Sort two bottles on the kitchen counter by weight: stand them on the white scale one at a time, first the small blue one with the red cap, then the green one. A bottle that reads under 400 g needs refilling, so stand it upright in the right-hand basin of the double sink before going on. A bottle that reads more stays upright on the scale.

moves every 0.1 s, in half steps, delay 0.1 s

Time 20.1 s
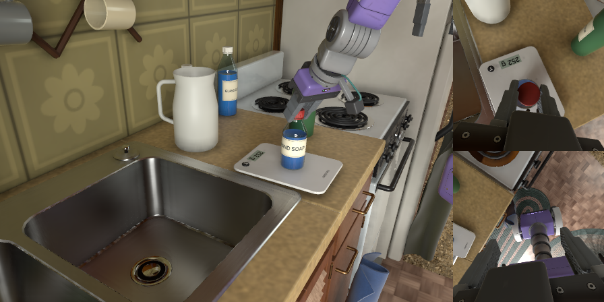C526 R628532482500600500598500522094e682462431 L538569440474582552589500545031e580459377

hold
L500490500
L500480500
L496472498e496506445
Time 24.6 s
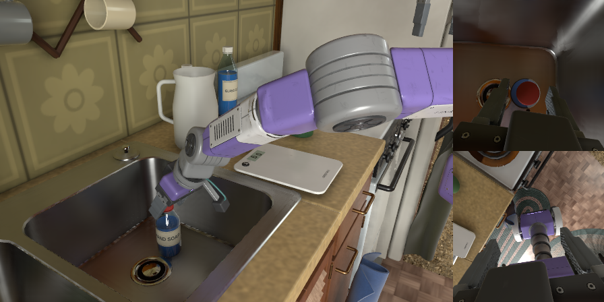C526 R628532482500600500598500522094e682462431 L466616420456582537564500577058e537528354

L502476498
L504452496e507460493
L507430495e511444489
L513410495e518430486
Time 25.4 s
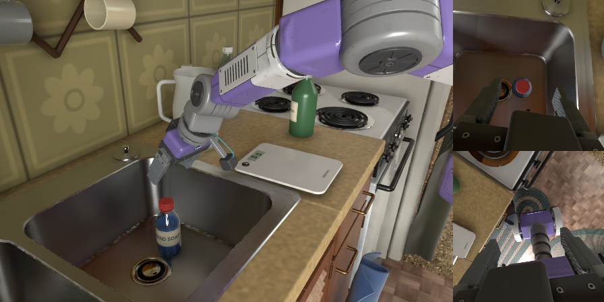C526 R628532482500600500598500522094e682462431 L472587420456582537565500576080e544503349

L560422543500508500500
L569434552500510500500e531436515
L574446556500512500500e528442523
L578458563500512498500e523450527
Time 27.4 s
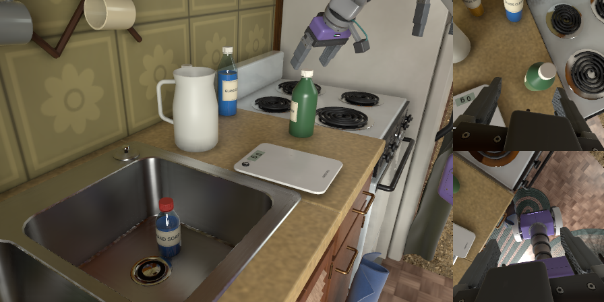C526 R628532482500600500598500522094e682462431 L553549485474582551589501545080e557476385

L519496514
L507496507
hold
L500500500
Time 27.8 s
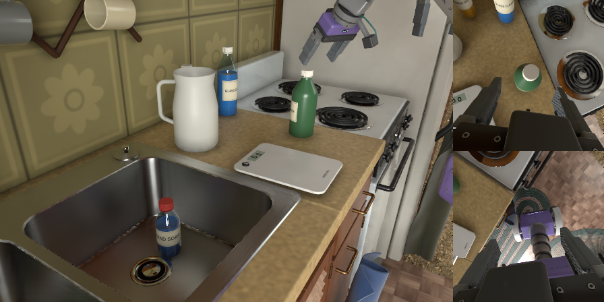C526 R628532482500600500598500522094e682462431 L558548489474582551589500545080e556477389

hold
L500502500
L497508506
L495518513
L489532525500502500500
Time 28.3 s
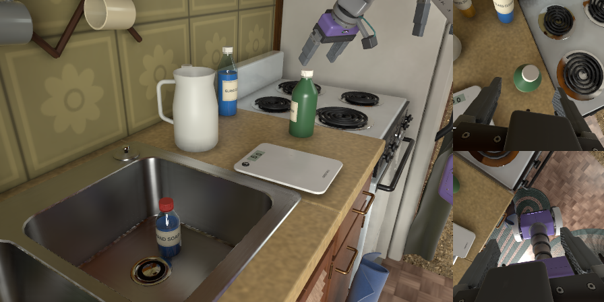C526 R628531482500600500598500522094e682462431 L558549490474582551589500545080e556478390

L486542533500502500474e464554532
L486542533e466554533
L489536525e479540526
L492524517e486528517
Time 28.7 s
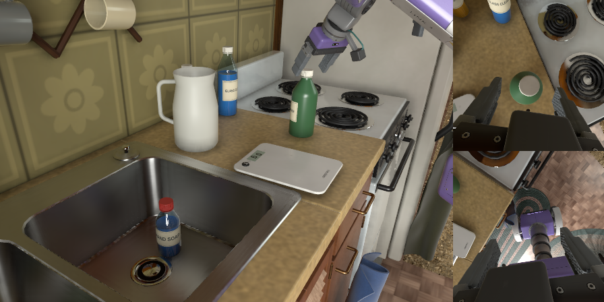C526 R628532482500600500598500522094e682462431 L555559497474582551589500545072e549490398

L495516510e487522509
Le494512503
hold
L500500500
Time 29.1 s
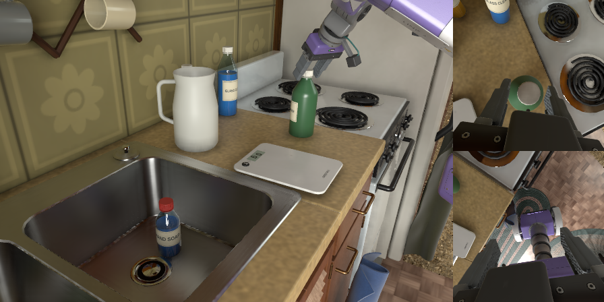C526 R628532482500600500598500522094e682462431 L554561498474582551589500545054e547493399

L500500500500500500460
L500502500500500500460
L500502500500500500460
hold
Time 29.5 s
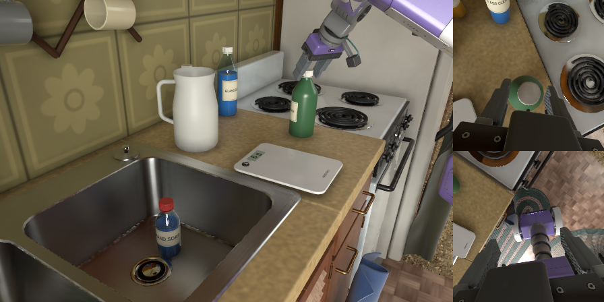C526 R628532482500600500598500522094e682462431 L554561498474582551589500545039e547493399

L502500500500500498461
hold
hold
hold
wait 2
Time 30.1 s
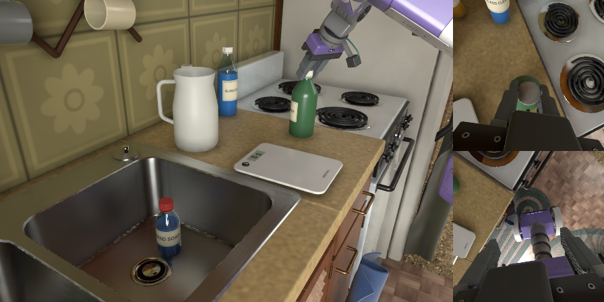C526 R628532482500600500598500522094e682462431 L554561498474582551589501545031e547493399

L500490500
L500478498
L497454492
L494440479502498502500
L487440452502496502500
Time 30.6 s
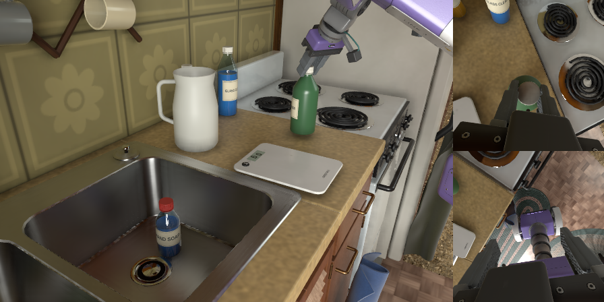C526 R628532482500600500598500522094e682462431 L554555497475583551589499545031e549489395

L478452425502494502500
L472472404502492502500
L471488396500492502500
L471498392498492500500e519482399
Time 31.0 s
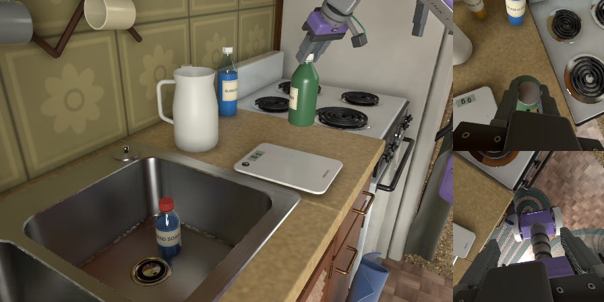C526 R628532482500600500598500522094e682462431 L549547482473582551588499548031e553480381

L471498392500492500500e505508394
L467500392502492502500e510518390
L469502394500492502500e517520395
L474510407500494500500e516530407
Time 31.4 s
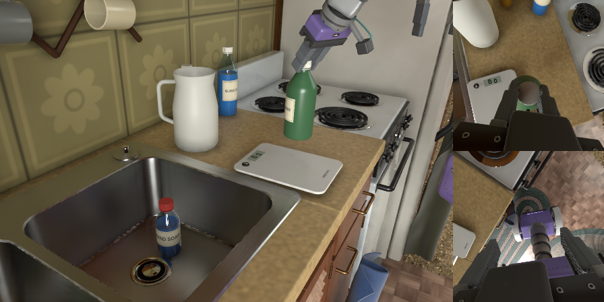C526 R628532482500600500598500522094e682462431 L542547456469582548584500554031e557480353

L478520423
L485532450502498500500
L493536475
L499528492
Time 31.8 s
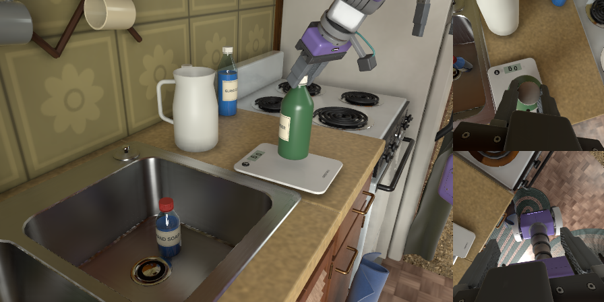C526 R628532482500600500598500522094e682462431 L538552442468582548583500556031e559485342

L500516498
L502506498
hold
L500500498
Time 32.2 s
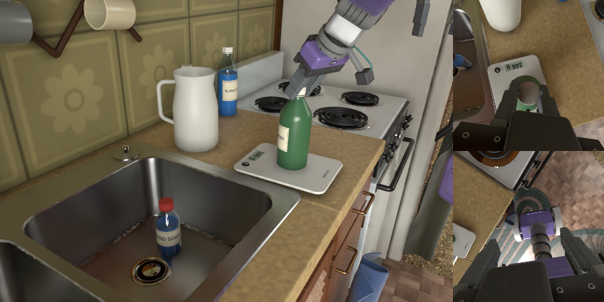C526 R628532482500600500598500522094e682462431 L538557441468582548583500556031e559485342

hold
L500498500
hold
hold
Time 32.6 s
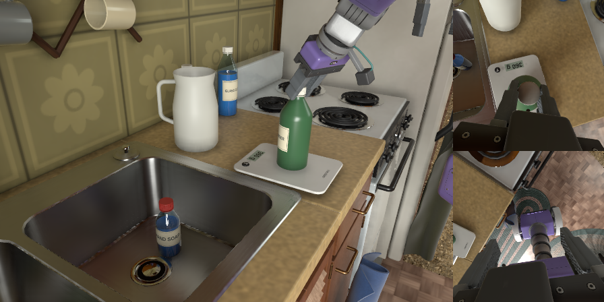C526 R628532482500600500598500522094e682462431 L538557441468582548583500556031e559485342

hold
hold
hold
hold
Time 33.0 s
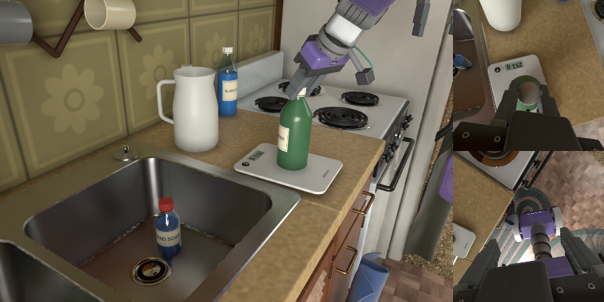C526 R628532482500600500598500522094e682462431 L538557441468582548583500556031e559485342

hold
L500496498500500500527
L500500500
hold
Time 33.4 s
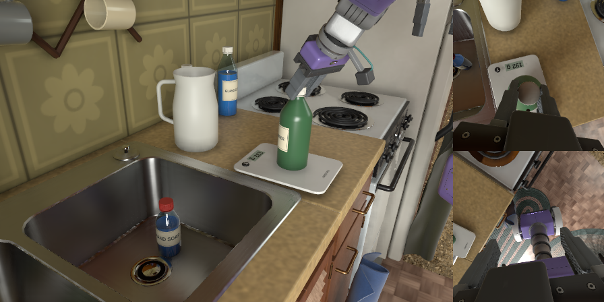C526 R628532482500600500598500522094e682462431 L538557441468582547583500556031e559485342

hold
hold
hold
hold
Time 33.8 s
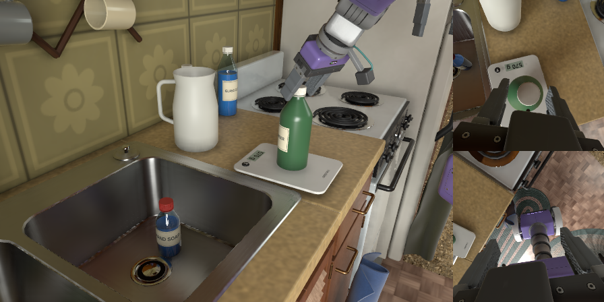C526 R628532482500600500598500522094e682462431 L538557441468582548583500556058e559485342

hold
hold
hold
hold
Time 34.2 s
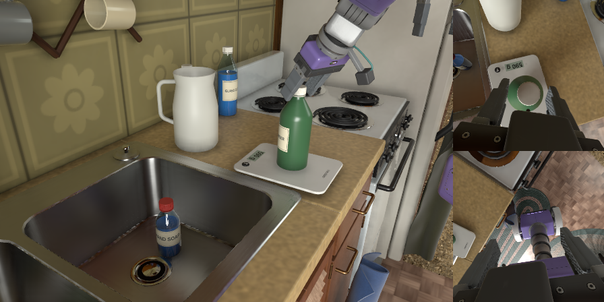C526 R628532482500600500598500522094e682462431 L538557441468582548583500556058e559485342

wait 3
L502492496500500500536
L505482492
L509464487
L512446481
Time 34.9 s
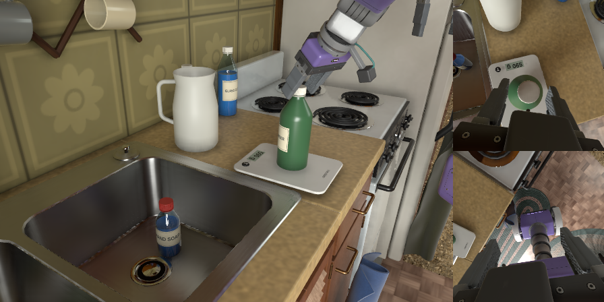C526 R628532482500600500598500522094e682462431 L538555440468582548583500556062e560485341

L515434475e518512462
L519430474e516518464
L517440476e513514471
L514454479
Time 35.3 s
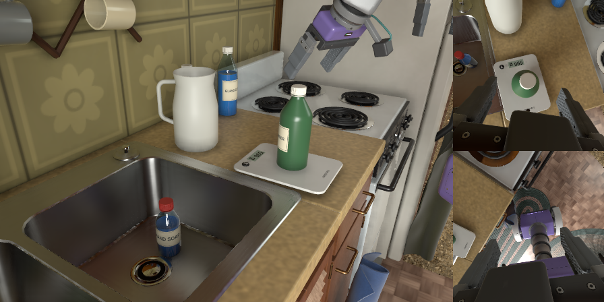C526 R628532482500600500598500522094e682462431 L542539435468582548583500556094e564488331

L509468487
L505482492
L502492496
hold
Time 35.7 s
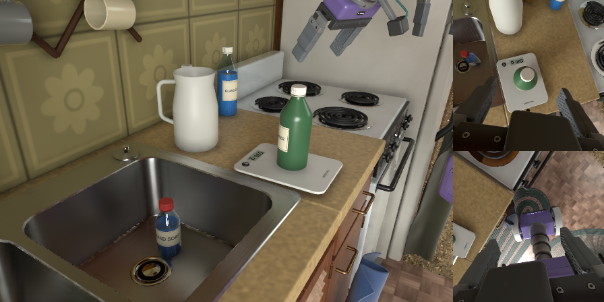C526 R628532482500600500598500522094e682462431 L544533432468582548583500556094e566489329

hold
hold
hold
hold
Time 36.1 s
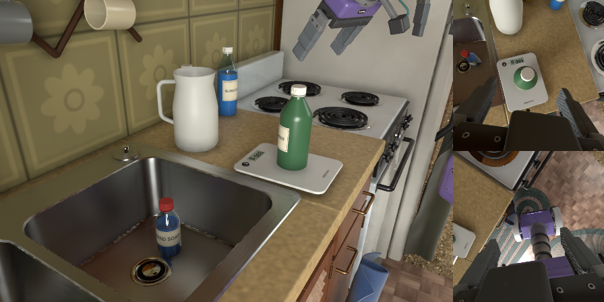C526 R628532482500600500598500522094e682462431 L544533432468582548583500556094e566489329

hold
hold
hold
hold
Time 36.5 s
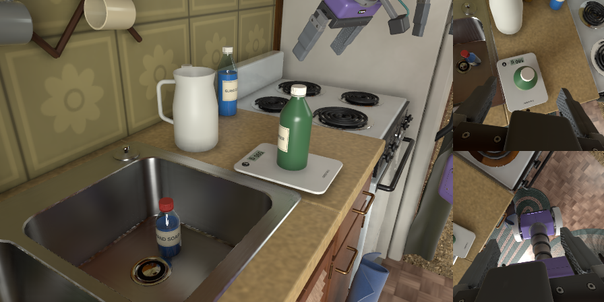C526 R628532482500600500598500522094e682462431 L544533432468582548583500556094e566489329

done
